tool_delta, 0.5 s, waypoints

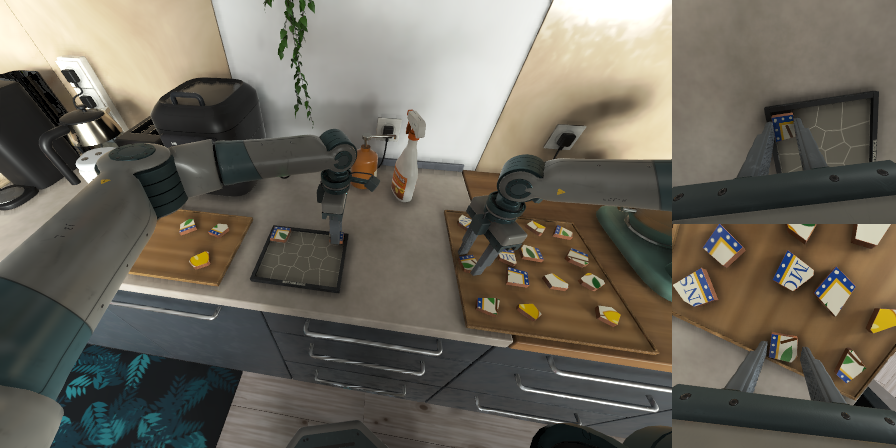R 346 553 398, 0 100 0, 18 0 -98, 55. L 0 545 483, 0 100 0, -15 0 -99, 32. Base. Head -6 46. Camera 585, 0 72 69, 100 0 0

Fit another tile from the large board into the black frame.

R500500505500500500500 L502498512500500501468 B500500500 E501500
